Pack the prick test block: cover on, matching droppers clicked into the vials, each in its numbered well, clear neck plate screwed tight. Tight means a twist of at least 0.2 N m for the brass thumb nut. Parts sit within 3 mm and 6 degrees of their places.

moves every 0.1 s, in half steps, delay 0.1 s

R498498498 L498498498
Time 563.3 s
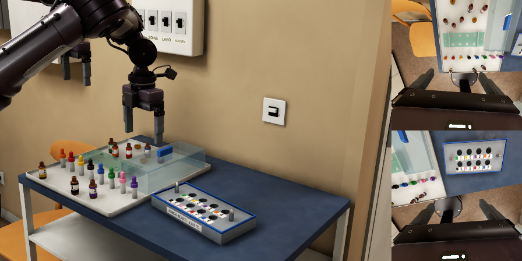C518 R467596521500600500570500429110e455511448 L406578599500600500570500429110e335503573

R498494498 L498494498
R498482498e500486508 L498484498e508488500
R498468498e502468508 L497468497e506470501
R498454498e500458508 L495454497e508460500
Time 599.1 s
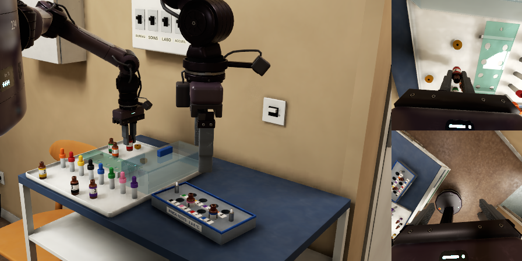C518 R503569423500600500505500400110e446484375 L443635626500600500437500422022e384529598

L537434428500502502500
L544446421
L549456415
L548466411
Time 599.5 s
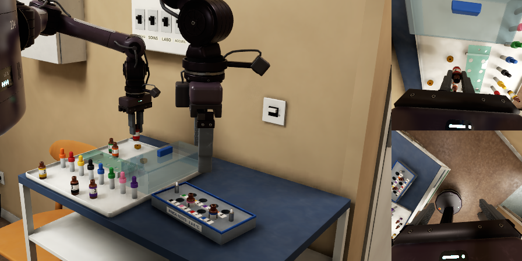C518 R503570422500600500505500400110e446484376 L455622607500600500436500423022e385528598

L549472409
L547478409
L549484407500502498500
L550488405
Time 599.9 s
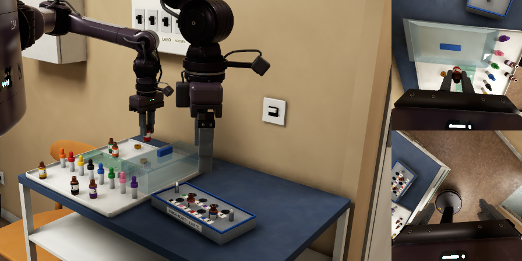C518 R503569422500600500505500400110e446484376 L465618590500600500436500423022e394529598

Re503500505 L551490407e574496490
L549494407e581494486
L551496407e582496480
L547502408
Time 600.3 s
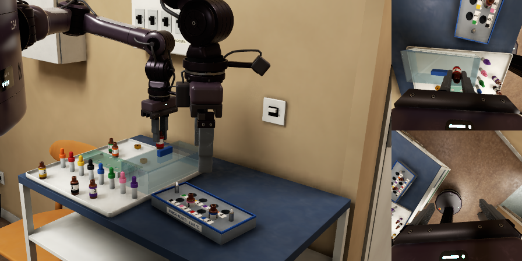C518 R503569422500600500505500400110e446484376 L476617570500600500436500423022e410528595

L549504407
L549508407498502500500e587498460
Re503500505 L549510407e590492451
L551512409e584498444
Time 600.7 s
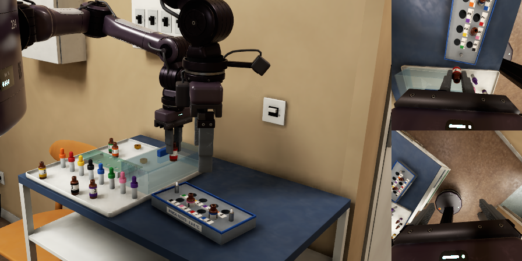C518 R503569422500600500505500400110e446484376 L488619550499600500435499424022e428527587

L549518409e583500439
L547524409e581496431
L546528414
L540534423
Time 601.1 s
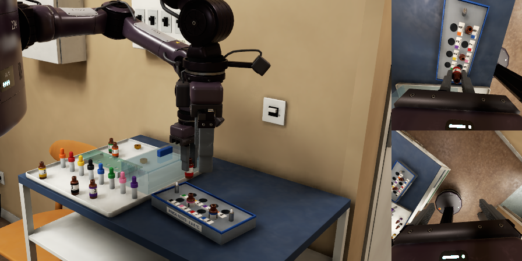C518 R503570422500600500505500400110e446483376 L501626528499600500435499424022e445528572

L533538437500502498500
L521534458
L511528477
L504522489
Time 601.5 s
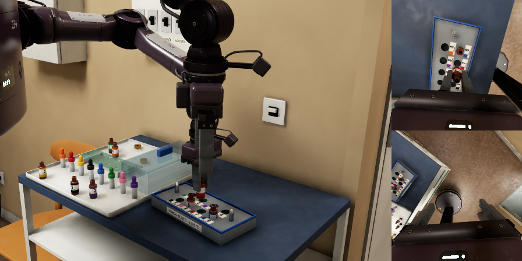C518 R503570422500600500505500400110e446483375 L506632520500600500434500425022e452533563

L499516496
L498508498
L498506498
hold
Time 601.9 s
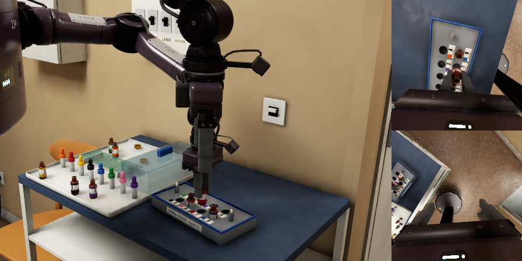C518 R503569422500600500505500400110e446483375 L506635519500600500434500425022e453534561

hold
hold
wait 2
L497498503
hold
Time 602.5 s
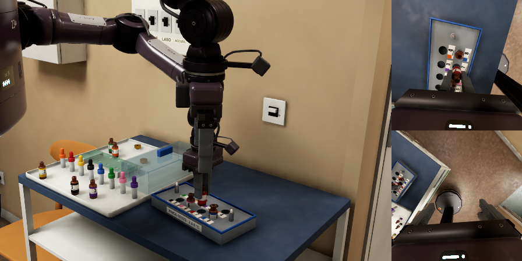C518 R503570422500600500505500400110e446483375 L506635519500600500434500425022e453534562

L497498503
hold
hold
hold
L498512498
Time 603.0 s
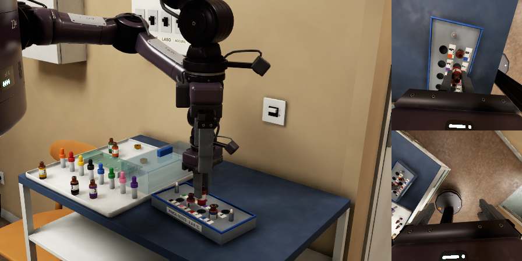C518 R503570422500600500505500400110e446483375 L506635520500600500434500425022e453534562

L498524498
L498528500
L498526500
L496524499
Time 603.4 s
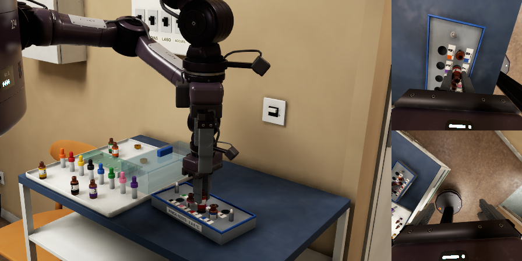C518 R503570422500600500505500400110e446483375 L506641520500600500434500425022e453538560

L498520500
L498516500
L498512500
hold
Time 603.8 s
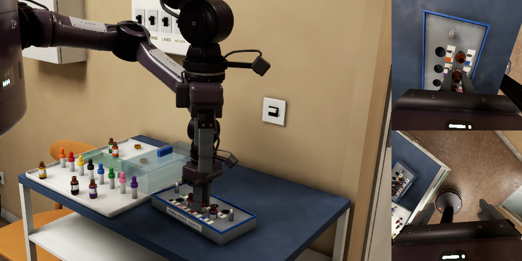C518 R503570422500600500505500400110e446483375 L506645519500600500434500425022e454540559

L496500501
hold
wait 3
L498500500502500500511
hold
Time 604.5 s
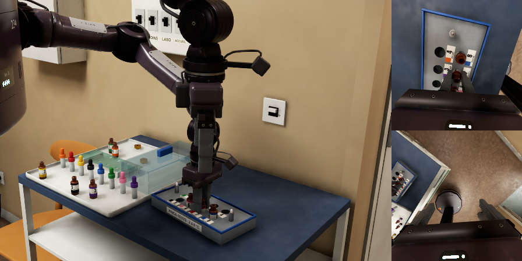C518 R503570422500600500505500400110e446483375 L506646520500600500434500425022e454540559

L498500500500500500500
hold
hold
hold
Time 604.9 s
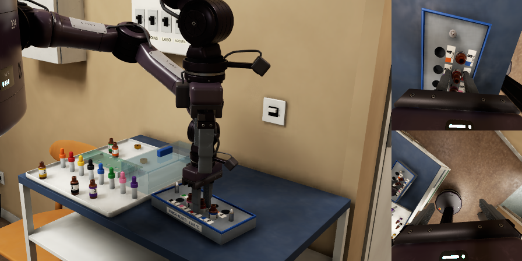C518 R503570422500600500505500400110e446483376 L506646520500600500434500425033e454540559

hold
hold
L496478499e504484499
L496458501
L493444508
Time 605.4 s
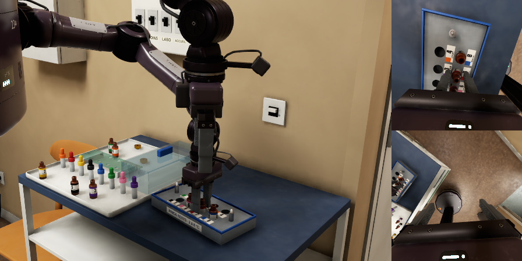C518 R503570422500600500505500400110e445484376 L506641520500600500434500425033e454537560

L484442520
L467448546
L450458571
L441470583
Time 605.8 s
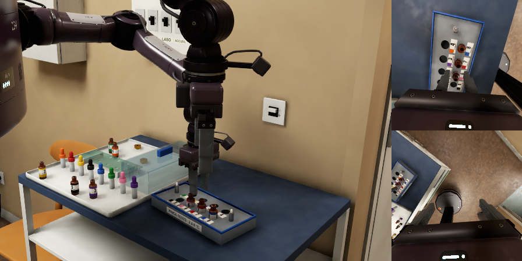C518 R503570422500600500505500400110e445484376 L501631527500600500434500425033e446531572

L438476588500498500500e437480565
L436482590
L438486588
L436490588500500502500
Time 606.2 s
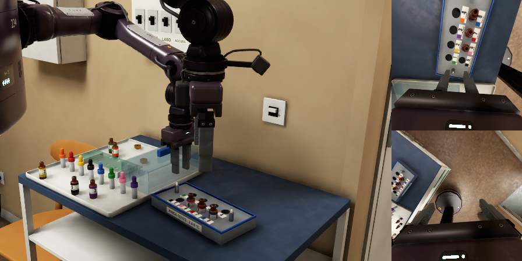C518 R503570422500600500505500400110e446483376 L485626549500600500435500424033e429528587

L438490588
L440492587
L438494588
L436496588
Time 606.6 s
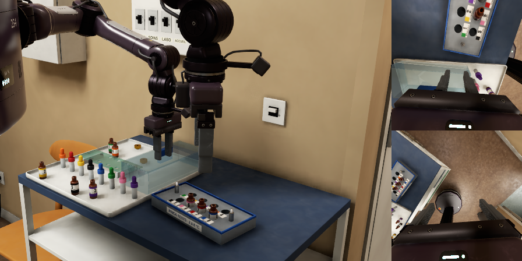C518 R503569422500600500505500400110e446483376 L474625566500600500435500424033e409527595

L436498588500498500500
L438498588
L438500588
L438502588e435510502
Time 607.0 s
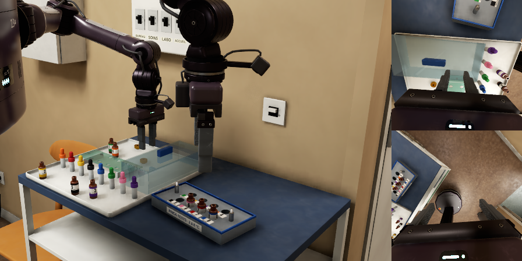C518 R503569423500600500505500400110e446483376 L460625586500600499436500424033e390528598

L438502588e440512497
L439504585e449510493
L437506586502498500500e458506495
L438510588e466504495
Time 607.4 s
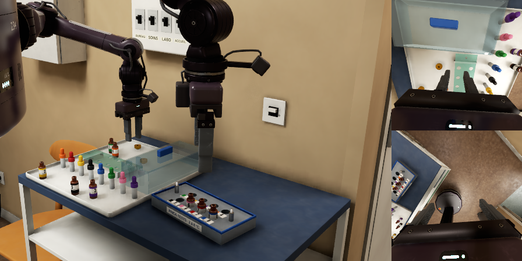C518 R503569423500600500505500400110e446484376 L445626608500600500436500423033e376530597

L437514586
L444516578
L452518568
L464518549
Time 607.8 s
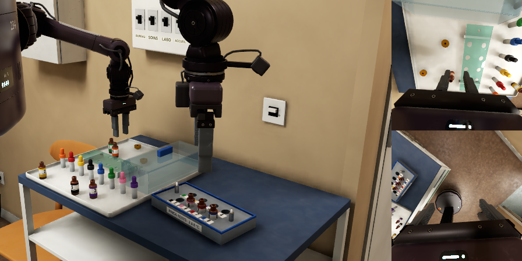C518 R503569423500600500505500400110e446484376 L434630624500600500436500423033e372530596

L474516532
L485512518
L492510508500498500500
L494508501
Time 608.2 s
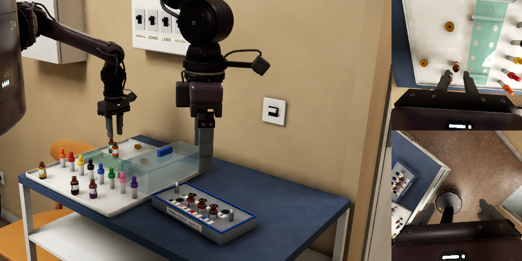C518 R503569422500600500505500400110e446484376 L429633631500600500436500423033e373530596

L496506501
hold
hold
hold
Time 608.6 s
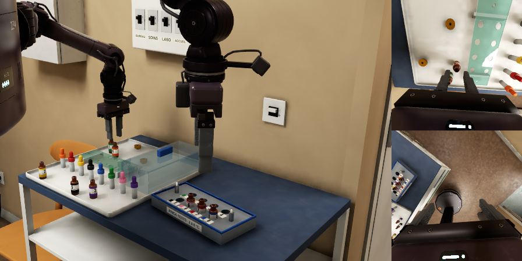C518 R503569422500600500505500400110e446484376 L429635632500600500437500422033e373530596

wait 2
L499498494
hold
L499496496
hold
